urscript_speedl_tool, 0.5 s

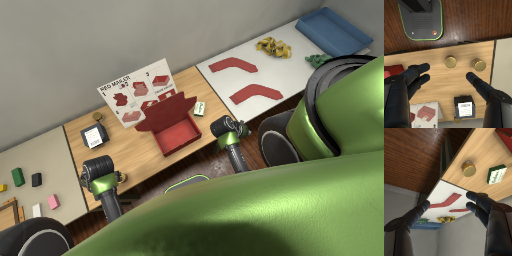R 231 771 328, 21 85 48, -92 0 40, 68, tips 0 -43 146, 12 42 147, -12 42 147. L -375 771 65, 0 100 0, -96 0 -29, 68, tips 0 43 145, 12 -42 147, -12 -42 147. Base. Camera 1000, 0 92 39, 100 0 0

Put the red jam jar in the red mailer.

speedl(in_tool([-0.001, 0.000, 0.001, 0.00, 0.00, 0.00]), a=5) # right
rq_move(116) # right
set_thumb([0.000, 0.000, 0.000]) # right
set_index([0.000, 0.000, 0.000]) # right
set_middle([0.000, 0.000, 0.000]) # right
speedl(in_tool([-0.001, 0.000, 0.000, 0.00, 0.00, 0.00]), a=5) # left
rq_move(116) # left
set_thumb([0.000, 0.000, 0.000]) # left
set_index([0.000, 0.000, 0.000]) # left
set_middle([0.000, 0.000, 0.000]) # left
set_base([0.120, -0.038, 0.186])
